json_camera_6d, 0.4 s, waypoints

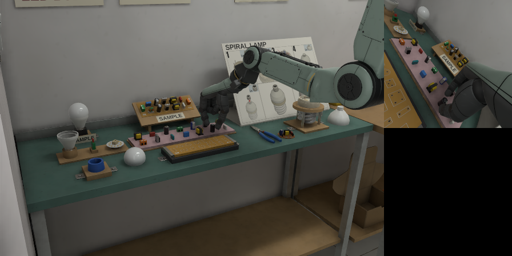R 67 -18 1211, -6 91 41, -79 -29 54, 11, tips 20 35 149, 21 77 150, 8 52 90, -13 49 80. Base. Camera 472, 1 -93 -37
{"arm": {"position": [0.067, -0.018, 1.211], "rotation": [-0.611, 0.288, -0.737, -0.789, -0.295, 0.539], "gripper": 0.011, "thumb": [0.020, 0.035, 0.149], "index": [0.021, 0.077, 0.150], "middle": [0.008, 0.052, 0.090], "ring": [-0.013, 0.049, 0.080]}, "base": [0.000, 0.000, 0.000]}

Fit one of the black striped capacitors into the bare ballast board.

{"arm": {"position": [0.068, -0.015, 1.211], "rotation": [-0.611, 0.290, -0.736, -0.789, -0.294, 0.540], "gripper": 0.004, "thumb": [0.019, 0.041, 0.149], "index": [0.021, 0.072, 0.150], "middle": [0.008, 0.052, 0.089], "ring": [-0.014, 0.049, 0.080]}, "base": [0.000, 0.000, 0.000]}
